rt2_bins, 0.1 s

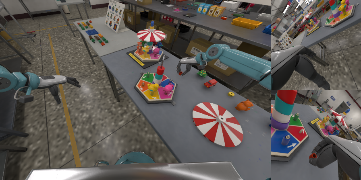R 637 -333 66, 0 0 -100, 84 54 0, 13, tips 15 29 124, 21 58 125, 4 56 125. L 452 331 109, 0 0 -100, -87 50 0, 96, tips 15 12 123, 21 -106 124, 4 -106 125. Base. Camera 170 -2 487, 61 -2 -79, -3 -100 0

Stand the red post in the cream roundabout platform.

0 130 146 132 128 128 133 255 128 129 128 128 127 128 128 127 127 128 128 128 128 128 128 0 128 128 128 128 128 128 128 128 128 128 128 128
